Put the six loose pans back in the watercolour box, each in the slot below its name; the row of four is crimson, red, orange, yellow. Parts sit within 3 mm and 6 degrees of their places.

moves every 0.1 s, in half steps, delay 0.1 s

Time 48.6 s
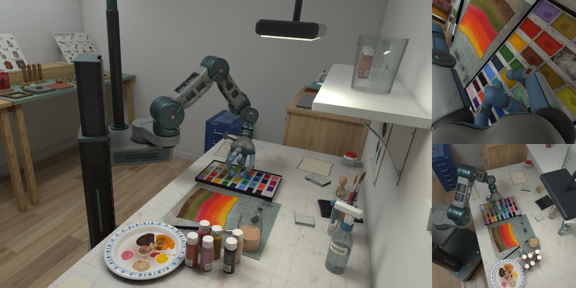C522 R532645533482576438534564568084t500374636i518500657m500477598r482500658e501544566

R478464431501498502500
R472474409502496504500
R469484398502496504500
R469490398501496502500
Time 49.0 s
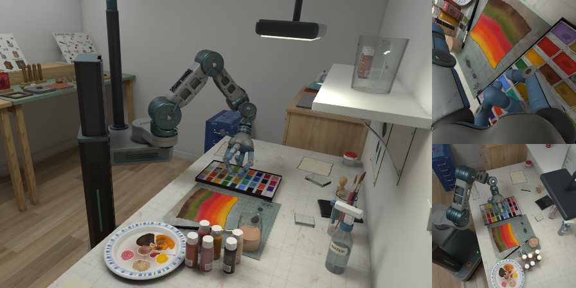C522 R527637517482576438531564570084t500374636i518500657m500477598r482500658e493537554

R467494398501496502500
R467496398501496502500e469496441
R467498398499496503500e470504443
R467498398499496503500e475502445
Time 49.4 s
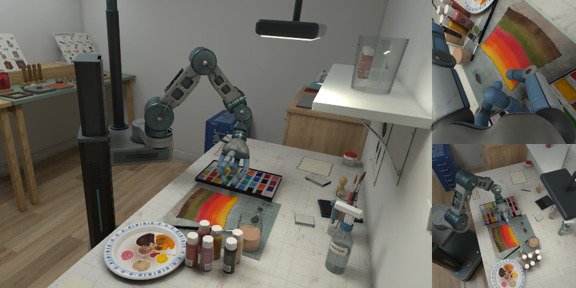C522 R520636495482577438528564572084t500374636i518500657m500477598r482500658e487536541

R467500398502496504500
R469504398501496502500
R469504398501496502500
R467506398501496502500
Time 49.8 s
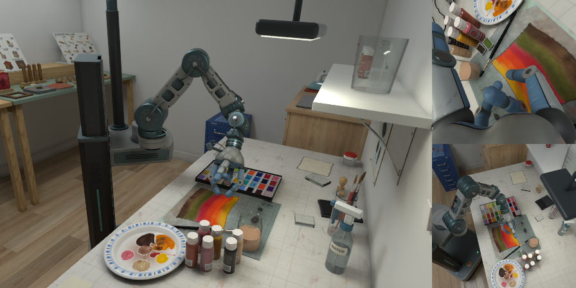C522 R514637476482577439525564573084t500374636i518500657m500477598r482500658e484536532

R467510398499496503500
R468516400499496503500
R474520413
R478522427
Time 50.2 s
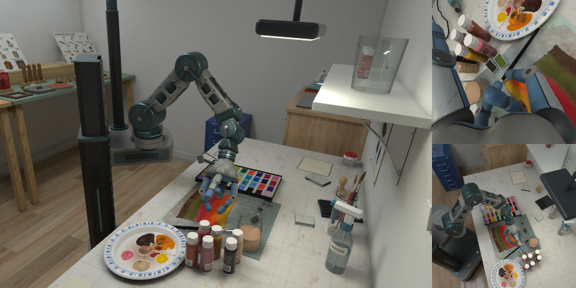C522 R507639454482577439521564574084t500374636i518500657m500477598r482500658e481538520

R486526449
R489526466
R494520483
R498514495
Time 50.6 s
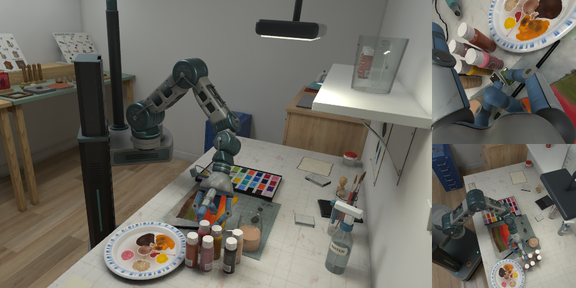C522 R503644442482577439521564574084t500374636i518500657m500477598r482500658e481543512

hold
hold
hold
hold
hold
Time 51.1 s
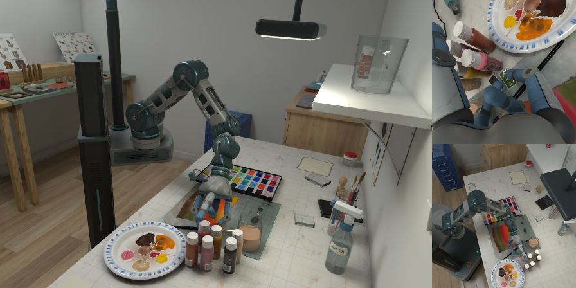C522 R503646441482577438521564574084t500374636i518500657m500477598r482500658e482544511

R500504500
R501508502
R501514502
R500516500
R500512500e497514497
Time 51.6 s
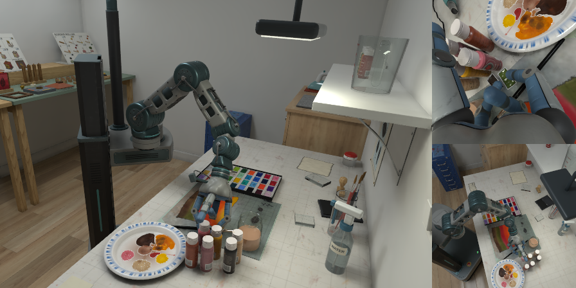C522 R503648441482577438521564574084t500374636i518500657m500477598r482500658e483545511

R500508500e499508498
Re497504499
hold
hold
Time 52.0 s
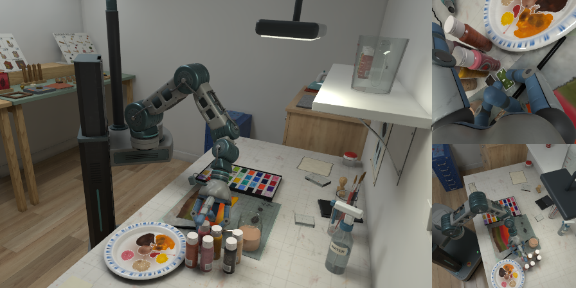C522 R503650441482577438521564574084t500374636i518500657m500477598r482500658e482547511

hold
Ri494500500r506500500
hold
Ri494500500
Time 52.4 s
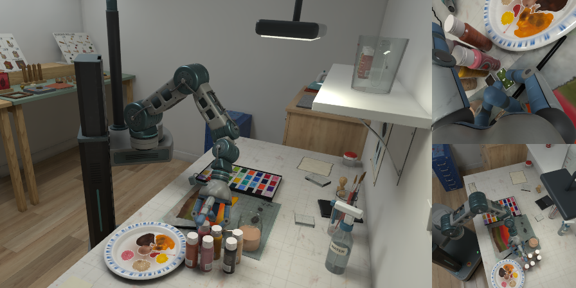C522 R503650441482577438521564574084t500374636i515500658m500477598r486500658e482546511

hold
Ri496500499r504500498
Ri494500498r506500497
Ri493500497r508500496
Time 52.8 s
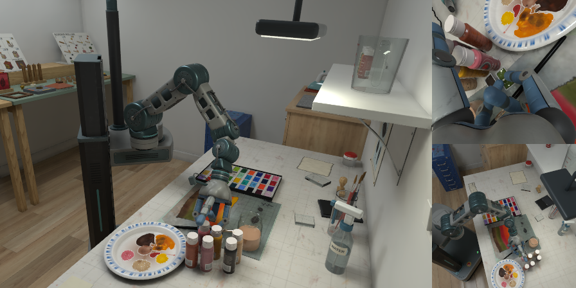C522 R503650441482577438521564574084t500374636i514500658m500477598r486500659e482546511

Ri491500496r509500495
Ri489500495r511500494
Ri487500494r512500494
hold
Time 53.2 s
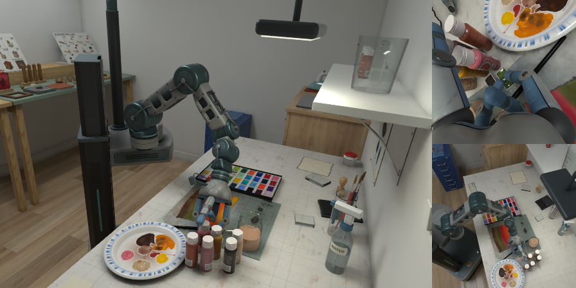C522 R503649441482577438521564574084t500374636i514500659m500477598r487500658e482546511

hold
R500490500
R499478503
R500468515
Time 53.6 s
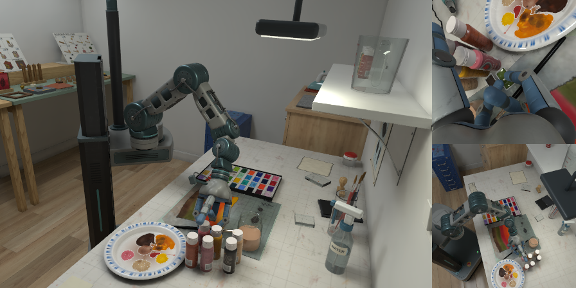C522 R503648441482577438521564574084t500374636i513500659m500477598r486500658e482546511

R502462534
R508470562499502498500
R508482586499504498500
R509490599499504498500
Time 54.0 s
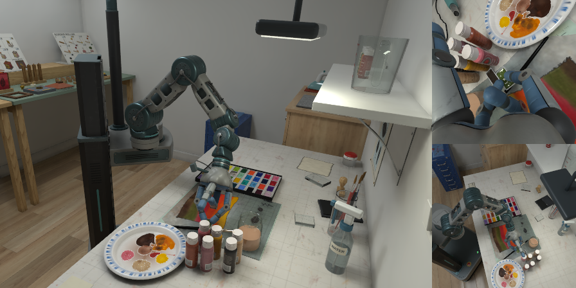C522 R504642451483577438523564573084t500374636i513500659m500477598r486500658e480540516

R508494601501504497500
R511498602501504497500
R511498602500504500500
R509498603500504500500
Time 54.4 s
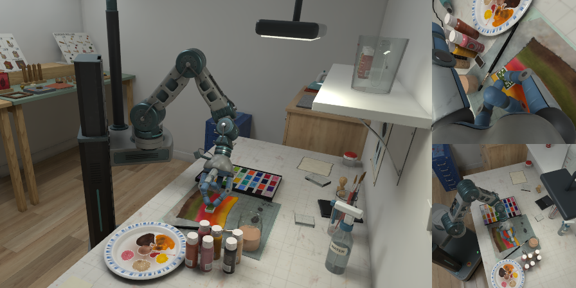C522 R506640475483577438526564572084t500374636i513500659m500477598r486500658e481535531

R509500603499504498500e503494556
R508500601499504498500
R508500601501504497500
R511500602502504499500
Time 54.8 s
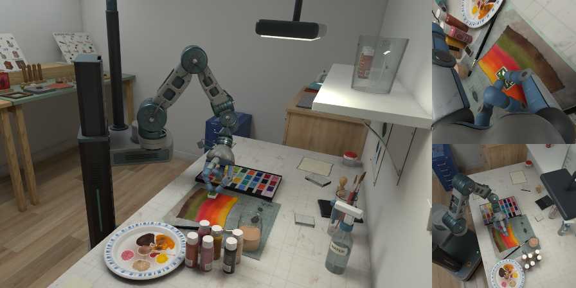C522 R508640497483576438529564571084t500374636i513500659m500477598r486500658e482533543

R510500605500506500500
R510502605499504498500
R510502605501504497500
R509500603e506506548
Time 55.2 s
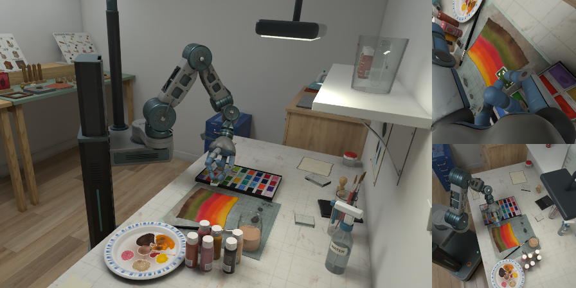C522 R510640516483576438532564570084t500374636i513500659m500477598r486500658e484533552

R511502602500504500500e509508549
R509502603499504498500e511510554
R511504602e511512554
R509504593
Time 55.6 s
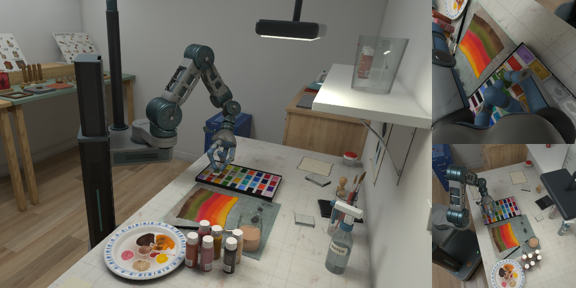C522 R512640540482576438535564568084t500374636i513500659m500477598r486500658e486535566

R508506576
R507510558
R504514542
R502514523
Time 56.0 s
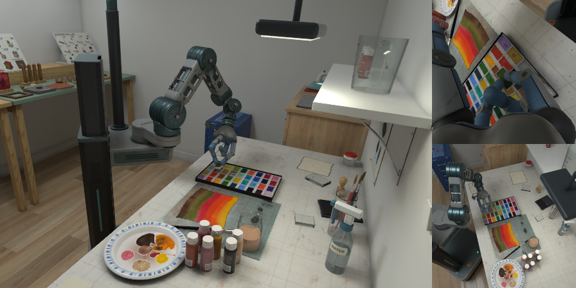C522 R513642552482576438535564568084t500374636i513500659m500477598r486500658e488537572

R502512510
hold
hold
hold
hold
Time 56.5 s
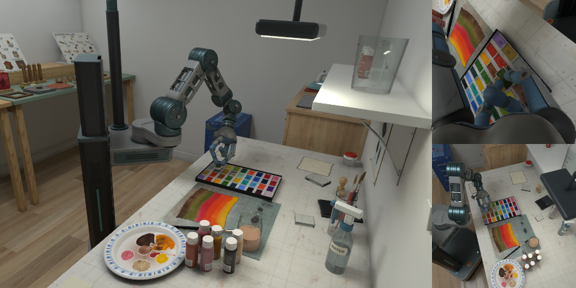C522 R514644555482576438534564569084t500374636i513500659m500477598r486500658e489538575

hold
R497500499504502498500
R497502497509502496500
R496502495508500494500
R498502496508500494500
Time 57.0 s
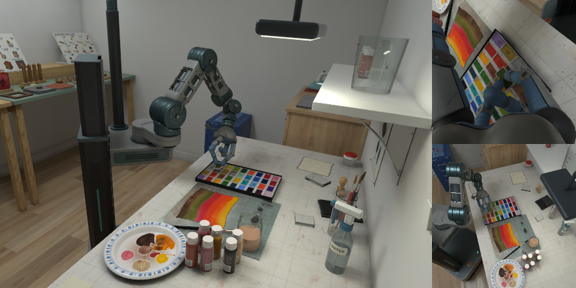C522 R513644554482578440536561570084t500374636i513500659m500477598r486500658e488537573

R499508498
R499512498
R500512500
R501510502
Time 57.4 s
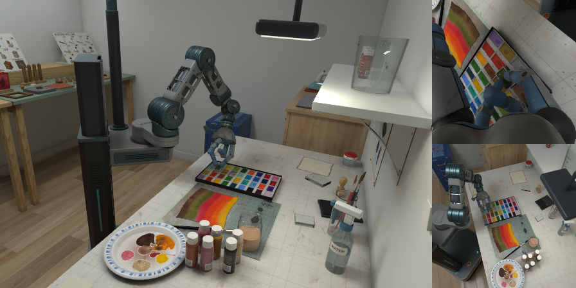C522 R513646554485581443538558572084t500374636i513500659m500477598r486500658e487537571

R498506501
R496504502
R495502502
R495502502i498500498r503500498
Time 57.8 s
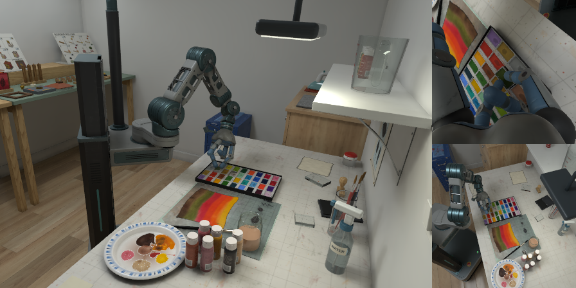C522 R513647554485581443538558572084t500374636i513500659m500477598r486500659e487537571

R496504502r506500497
Ri499500498r508500496
R500504500i497500498r511500495
R500506500i496500497r512500494
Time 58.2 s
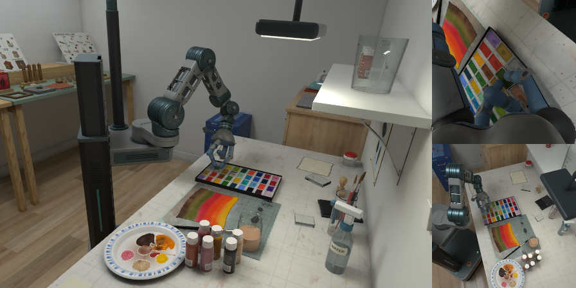C522 R512647555485581443538558572084t500374636i513500658m500477598r486500658e487537571

Ri494500497r512500494
hold
hold
Ri504500500r496500500
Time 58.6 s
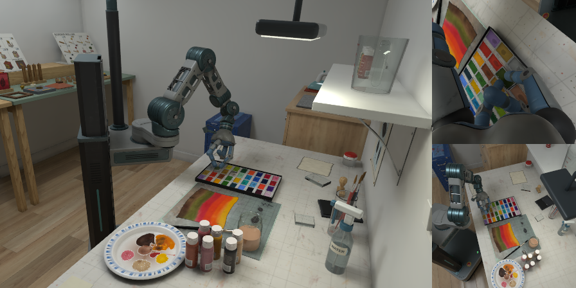C522 R512647555485581443538558572084t500374636i514500658m500477598r486500658e487538572

Ri506500500r494500500
hold
Ri503500500
Ri499500500r499500500
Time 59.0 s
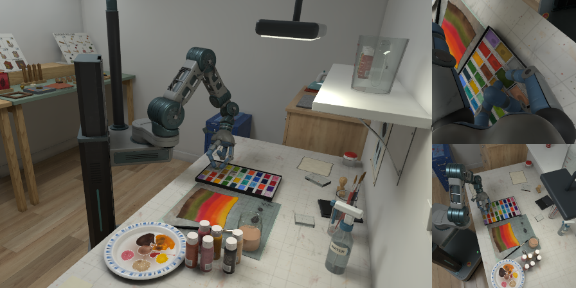C522 R512648555485581443538558572084t500374636i518500658m500477598r482500658e487538572

Rr501500500
hold
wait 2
R500492500
R499486498
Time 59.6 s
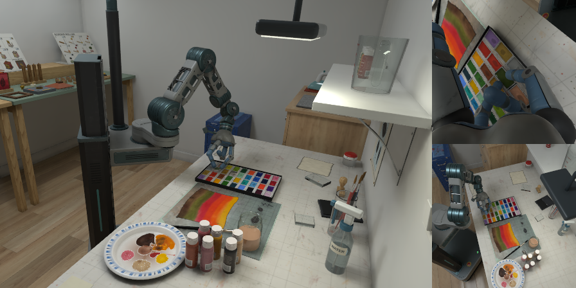C522 R512648555485581443538558572084t500374636i518500658m500477598r482500658e487538572

R499490494499498507500
R500496491498498514500
R500500489497500517500
R500502489496500515500
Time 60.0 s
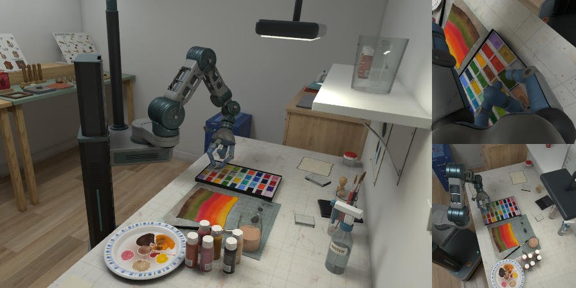C522 R512646553481580443534560572084t500374636i518500658m500477598r482500658e488537571

R499504492495498509500
R501508497
R500508500
R500508500
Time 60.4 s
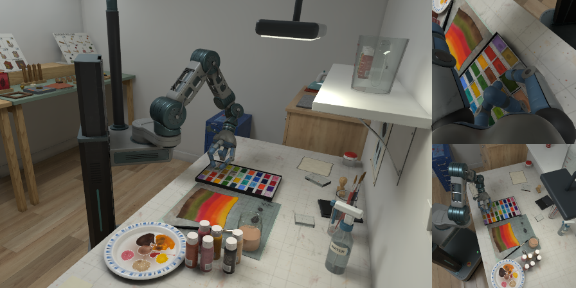C522 R512647552476577440529564571084t500374636i518500658m500477598r482500658e492540573

R500506500
hold
hold
hold
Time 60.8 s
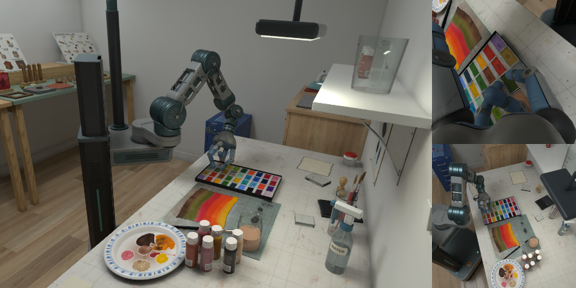C522 R512648552476577440529564571084t500374636i518500658m500477598r482500658e492540573

Ri494500500r506500500
hold
hold
hold
hold
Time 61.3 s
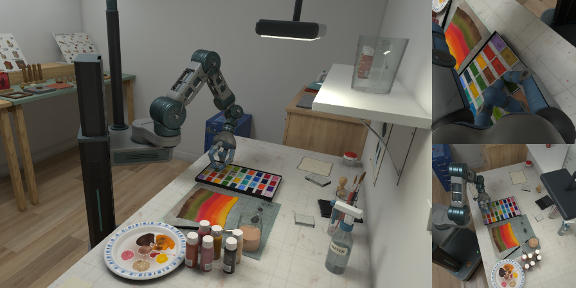C522 R512648552476577440529564571084t500374636i512500658m500477598r488500658e492540573

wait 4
R501500502
R502500504
R502500504
hold
R501502502
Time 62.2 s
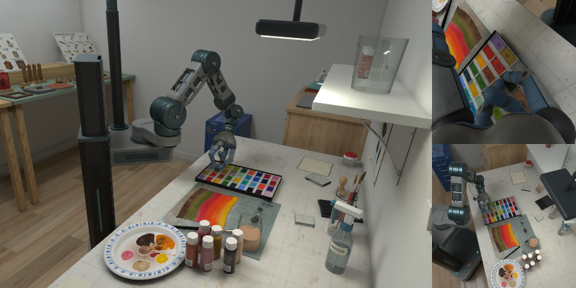C522 R512648552476577440529564571084t500374636i512500658m500477598r488500658e492540574

hold
hold
R499500498
hold
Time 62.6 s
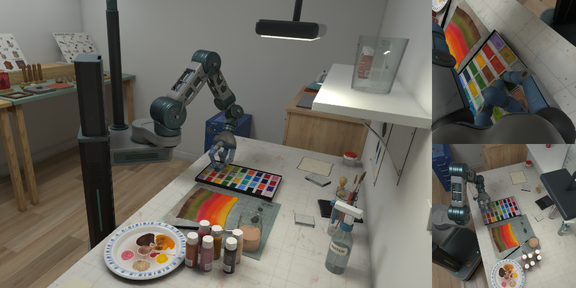C522 R512648553476577440529564571084t500374636i512500658m500477598r488500658e492540574

hold
Ri506500500r494500500
hold
Rr494500500
